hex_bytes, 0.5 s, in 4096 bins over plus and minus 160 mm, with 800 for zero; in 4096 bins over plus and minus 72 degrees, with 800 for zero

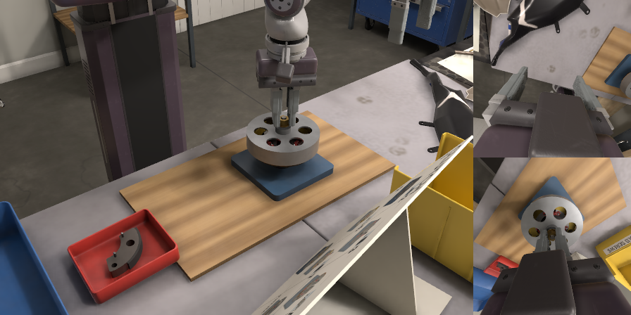R 76 474 746, 0 100 0, 100 0 7, 16. L 346 404 960, 1 100 0, -73 1 -68, 94. Base. Camera 596, -1 60 80, 100 2 0

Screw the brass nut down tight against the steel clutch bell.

8007FF8007F7803E4EFFE800800800800800800000800800800
